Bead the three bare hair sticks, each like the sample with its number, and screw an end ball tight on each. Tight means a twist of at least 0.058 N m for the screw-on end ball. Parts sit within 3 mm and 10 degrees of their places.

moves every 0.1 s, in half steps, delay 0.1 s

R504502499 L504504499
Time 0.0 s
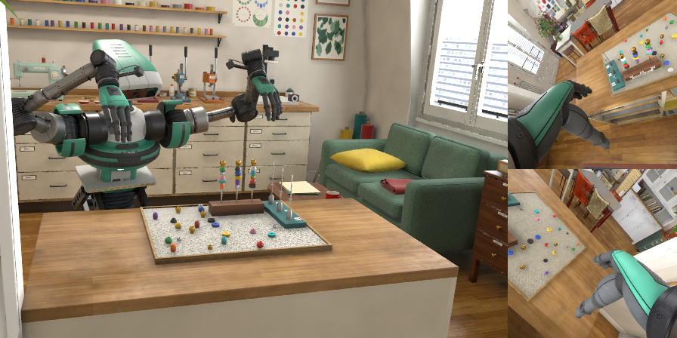C514 R408573621500600500550500414096t515488623i521606624m504606625r487607622l472604602e327569650 L512567713501600500448501586096t515512623i521394624m504394625r487393622l472396602e500576798

R502494499 L502496499
R501478502e479490506 L501480502e503484489
R501458504498500501500e482474509 L501460504498500499500e504472484
R503442503498500499500e481458514 L501446504e503458482
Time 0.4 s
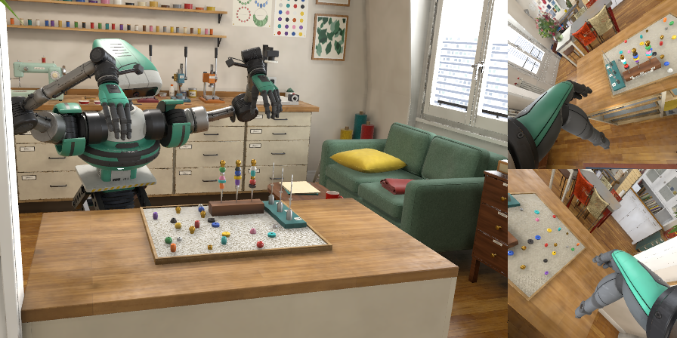C514 R408569621500600500550500414096t515488623i521606624m504606625r487607622l472604602e327568650 L511564714501600500448501586096t515512623i521394624m504394625r487393622l472396602e501576798

R503444503e481456515 L501446504e502454479
R504452499e479456514 L504452499e500454479
R505462496e479460514 L505462495e500456484
R507468494e477464513 L507468494e499458488
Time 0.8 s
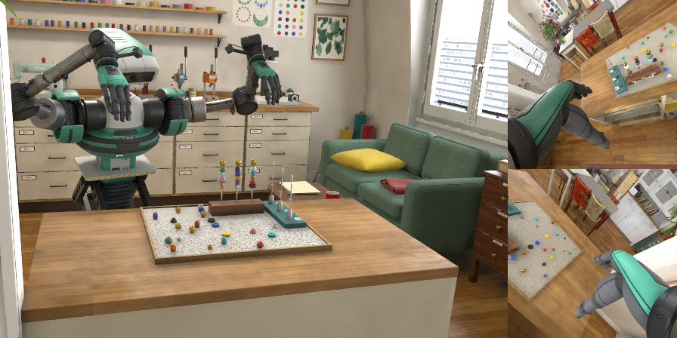C514 R407558622501600499550499414096t515488623i521606624m504606625r487607622l472604602e328558653 L511553715502600498448502586096t515512623i521394624m504394625r487393622l472396602e501568795

R507468496e476466511 L505470496e500462484
R507470496e478466510 L505470496e500466479
R507478494501500502500e475472509 L505480496502500501500e500476477
R507496494502500501500e474486505 L507496494e500488479
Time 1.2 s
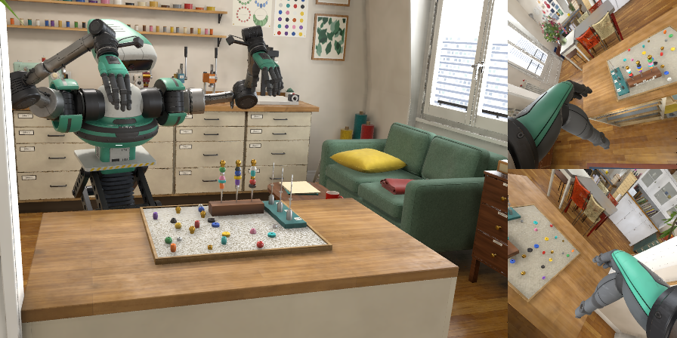C514 R408551622501600499550499414096t515488623i521606624m504606625r487607622l472604602e329550656 L511546714502600499448502586096t515512623i521394624m504394625r487393622l472396602e500562793

R507504494 Le501498481
hold
hold
hold
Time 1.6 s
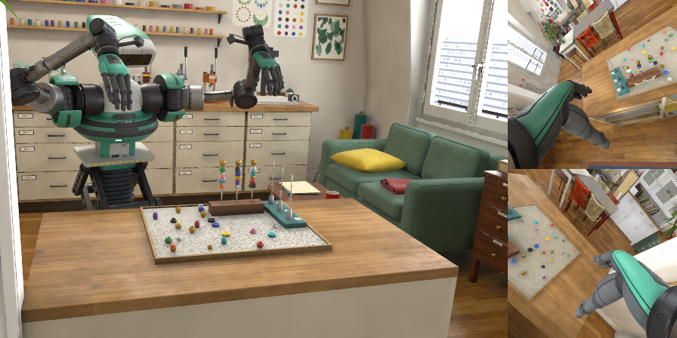C514 R408551621500600501550501414096t515488623i521606624m504606625r487607622l472604602e328547656 L512546713501600500448501586096t515512623i521394624m504394625r487393622l472396602e501561792

hold
B501500499
B506500496
B513500491
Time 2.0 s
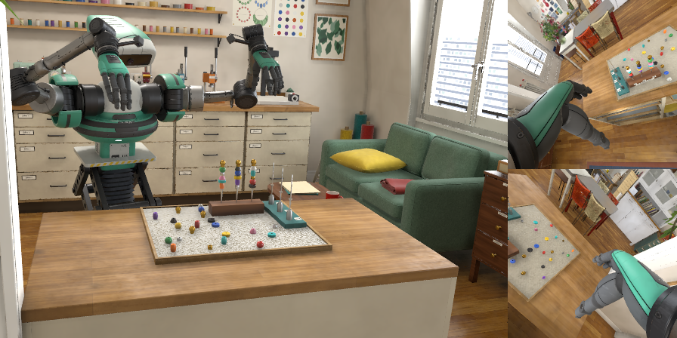C514 R408551621500600500550500414096t515488623i521606624m504606625r487607622l472604602e328547656 L512545713501600500448501586096t515512623i521394624m504394625r487393622l472396602e501561791

B519499486
B525498481
B531498477
B536499474
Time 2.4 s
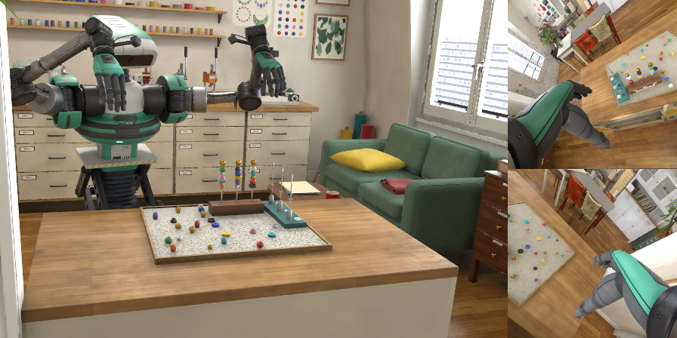C514 R406551612500600500547500412096t515488623i521606624m504606625r487607622l472604602e328547652 L513546700501600500452501588096t515512623i521394624m504394625r487393622l472396602e504561781

B538502470
R483496507 B541500468
B541498469
B540496471
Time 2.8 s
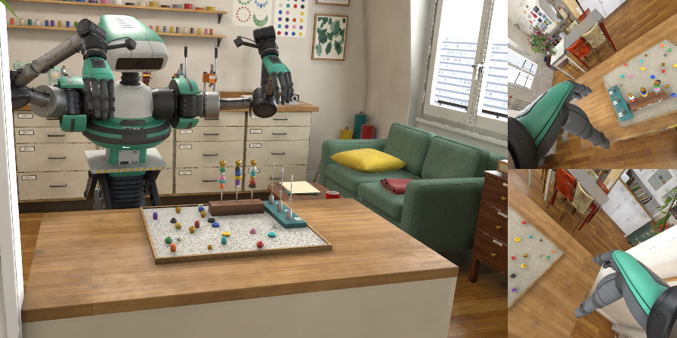C514 R402552594499600501539501408096t515488623i521606624m504606625r487607622l472604602e322548643 L517547672500600500459500591096t515512623i521394624m504394625r487393622l472396602e513561757

B538496472
B537497474
B533498477
B528498480
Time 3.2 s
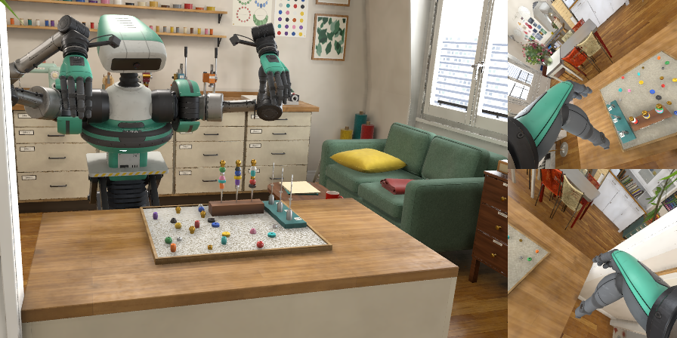C514 R394551580500600501532500405096t515488623i521606624m504606625r487607622l472604602e318547634 L515546650501600500467500594096t515512623i521394624m504394625r487393622l472396602e518561733

B522498484
B515499489
B508499494
hold
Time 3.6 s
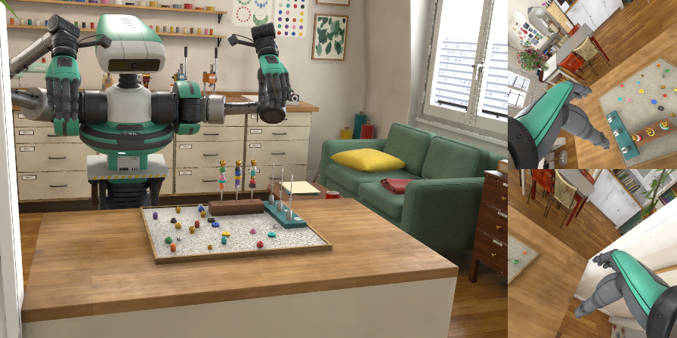C514 R390551572500600501528501404096t515488623i521606624m504606625r487607622l472604602e316547628 L513546636501600500470500596096t515512623i521394624m504394625r487393622l472396602e521561718

hold
hold
hold
hold
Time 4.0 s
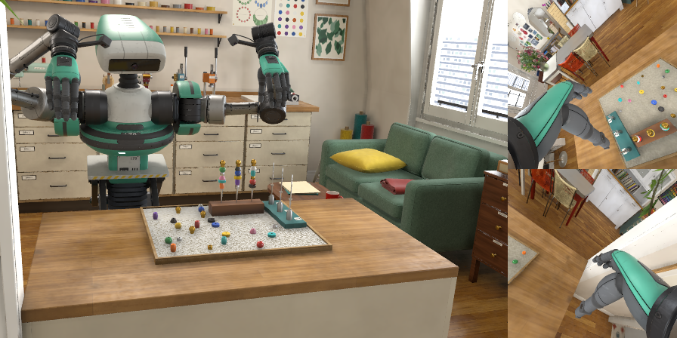C514 R390551572500600500528500404096t515488623i521606624m504606625r487607622l472604602e316547628 L513546636501600500471501596096t515512623i521394624m504394625r487393622l472396602e521561717

R499502502
Li499500500m500508500r500502501
Li497500500m500530494r500525500l501510505
Li495500500m501553474r501555484l504540505
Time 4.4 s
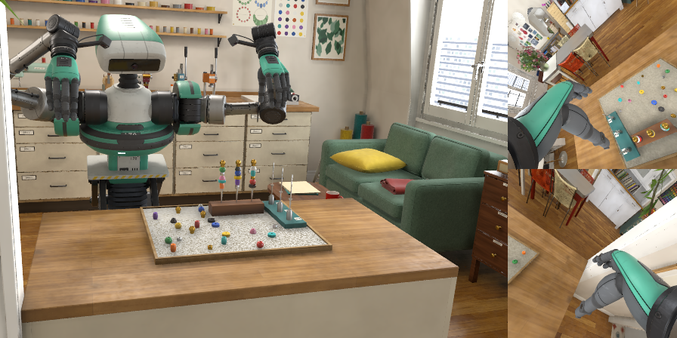C514 R390551572500600501528501404096t515488623i521606624m504606625r487607622l472604602e316547628 L513546636501600500471500596096t515512623i521394624m504398625r488394622l472396602e521561717

Li495500500m502552453r502560458l507562484
Lm502532456r502540445l506553458
Lr501514461l503527456
Lm501501492r501502483l501505474
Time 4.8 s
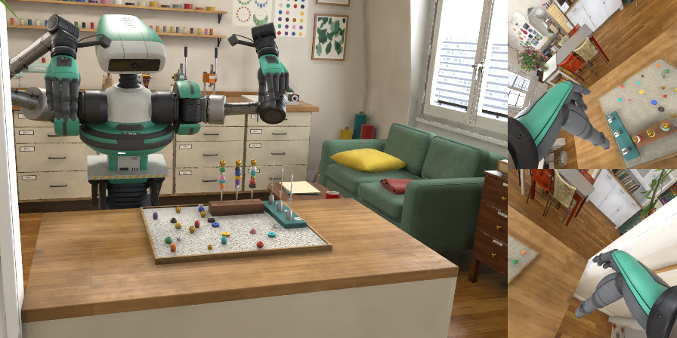C514 R390551572500600501528501404096t515488623i521606624m504606625r487607622l472604602e316547628 L513546636501600500471500596072t515512623i515395624m506456579r489460575l479461578e521561717

Lm500500498r501500496l500499490
hold
Lr500500499l500499497
hold
hold
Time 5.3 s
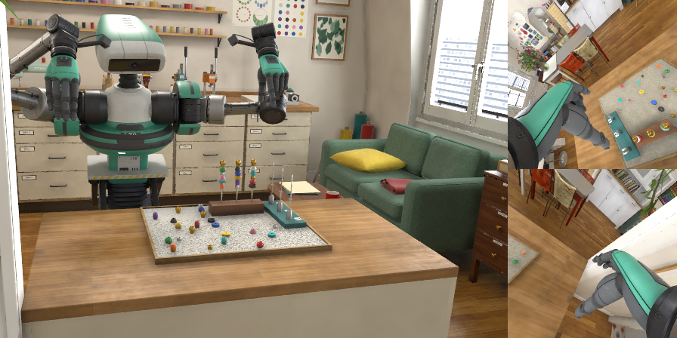C514 R390551572500600501528500404096t515488623i521606624m504606625r487607622l472604602e316547628 L513546636501600500471500596072t515512623i515395624m506456575r490460566l478461560e521561717

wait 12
Le499492490
Le500482500
L499502504e501482504
Le499482502
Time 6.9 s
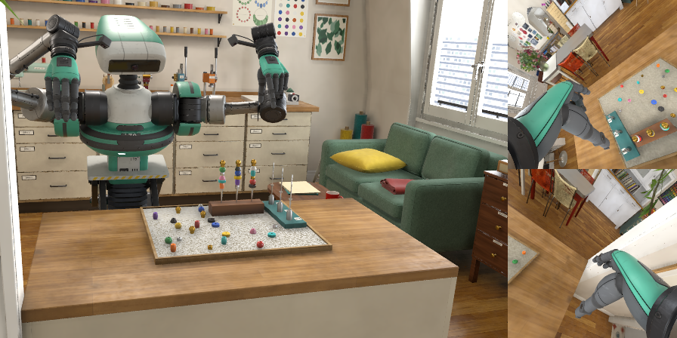C514 R390551572500600501528501404096t515488623i521606624m504606625r487607622l472604602e316548628 L513546636501600500471500596072t515512623i515395624m506456575r490460566l478461560e521559718

hold
hold
hold
hold
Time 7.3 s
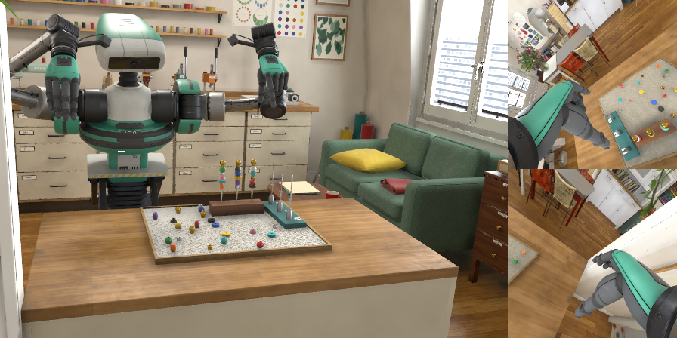C514 R389551572500600500528500404096t515488623i521606624m504606625r487607622l472604602e315547628 L513546637501600500471500596072t515512623i515395624m506456574r490460566l478461560e521557721

hold
hold
hold
hold
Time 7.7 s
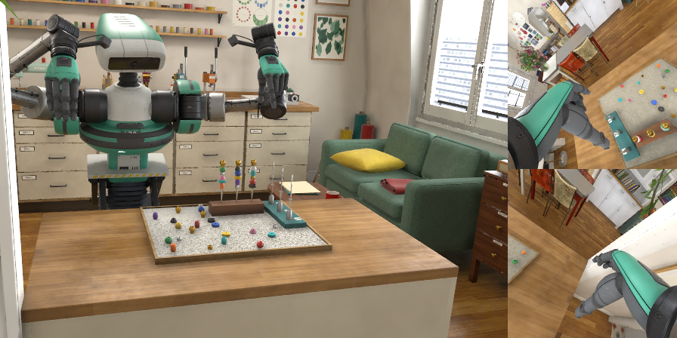C514 R390551572500600501528501404096t515488623i521606624m504606625r487607622l472604602e315547628 L513546636501600500471500596072t515512623i515395624m506456575r490460566l478461560e521557721

hold
hold
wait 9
Re515502494 Le485426550
hold
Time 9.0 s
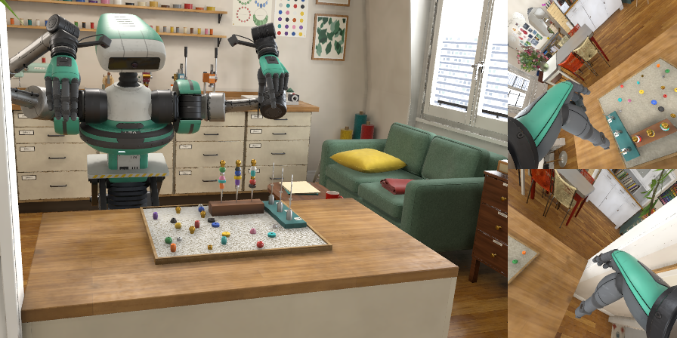C514 R390551572500600501528500404096t515488623i521606624m504606625r487607622l472604602e315547628 L513546636501600500471500596072t515512623i515395624m506456574r490460566l478461560e521557721

hold
hold
hold
L501504504
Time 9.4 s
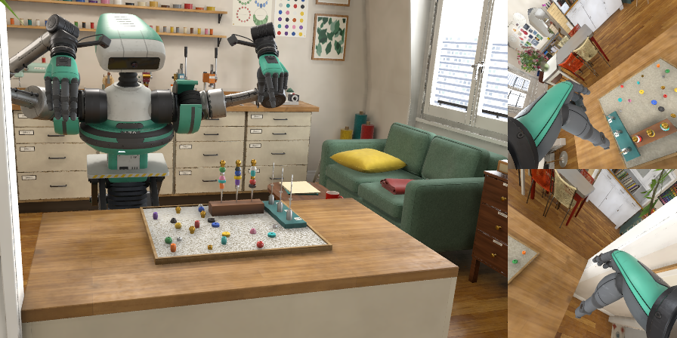C514 R389551572500600501528500404096t515488623i521606624m504606625r487607622l472604602e315547628 L513546637501600500471501596072t515512623i515395624m506456574r490460566l478461560e519549729

hold
Li500502501
L496500499t500494502i500512502
L490500494500502500500t500489501i500517499
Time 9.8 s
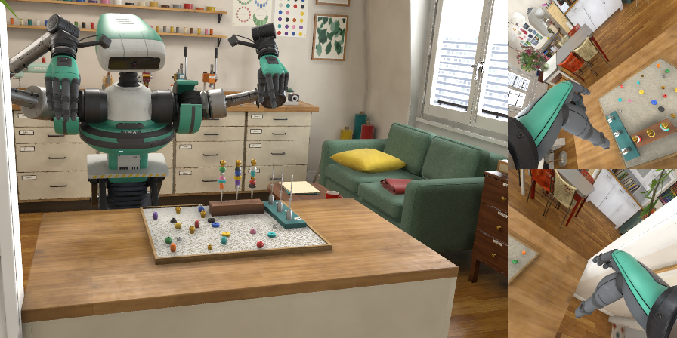C514 R390551572500600501528501404096t515488623i521606624m504606625r487607622l472604602e315547628 L513546636501600500471501596071t515512623i515395624m506456574r490460566l478461560e519549729

L480502481500508500500t500489501i500514497
L470502465500514500500t500489499i500510490
L457502448500518500500t500491496i501510484
L447500436500520500500t500489490i501511486
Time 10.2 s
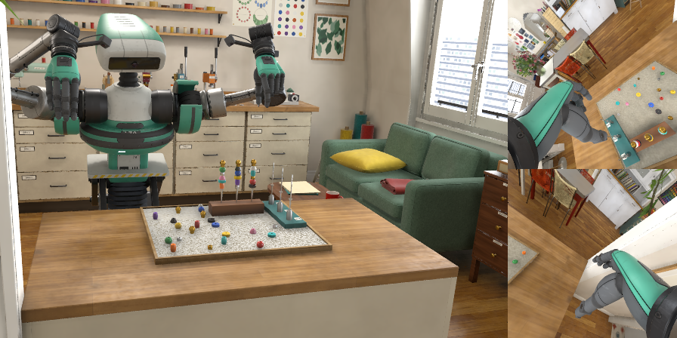C514 R390551572500600500528500404096t515488623i521606624m504606625r487607622l472604602e315547628 L509546631501600500477500597047t515498624i515415619m506456574r490460566l478461560e519547726

L439504430500522500500t500488484i501510492e478460429
L439506428498524501500t500490486i501510498
L439516428498524501500t501489491i501505500
L439530428498526501500t501490497i500505500
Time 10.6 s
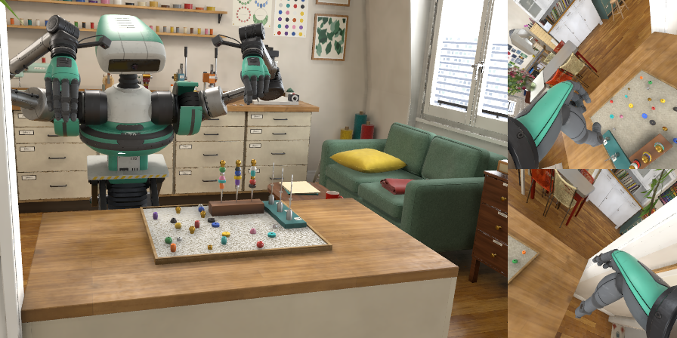C514 R389551572500600501528501404096t515488623i521606624m504606625r487607622l472604602e316548628 L497547616501600500493500600026t516484608i517429608m506456574r490460566l478461560e516541716

L439556428499526502500t501490499i500504500
L439574428499524502500t500499499i500504499m500500499l501500499
L439590428498524501500t501493497i502511495m500500497r500499498l501500497e478510427
L439596428498524501500t500501500i500501500m500500501r500499500l500500499
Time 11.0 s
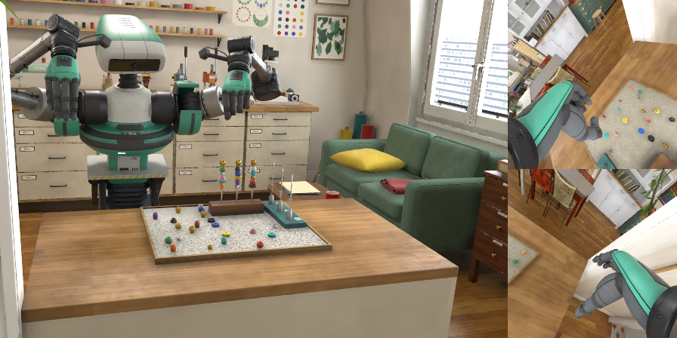C514 R390551572500600500528500404096t515488623i521606624m504606625r487607622l472604602e316547628 L485558600500600500510500599016t517475606i517433607m506456574r490460566l479461560e513540704

L439600428498524501500t501498500m500500501
L439600428498524501500t500499500i500500501m500500501r500500501l500500501
L439602430498524501500t501490497i502509496m500500497r500500498l500499498
L439600428498524501500t500498500i500501500m500500499r500501500l501500500
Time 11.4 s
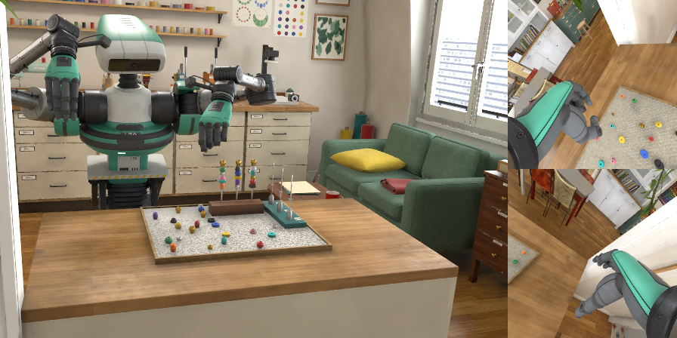C514 R390551572500600500528500404096t515488623i521606624m504606625r487607622l472604602e316547628 L473577585500600500527500596011t517472606i518436607m506456574r490459566l479461559e508543691

L440600432498524501500t500501501i499496502m500500501e443548408
L440598433498524501500e434548410
L452600445498520501500r500500501l500500501
L462598459498516501500
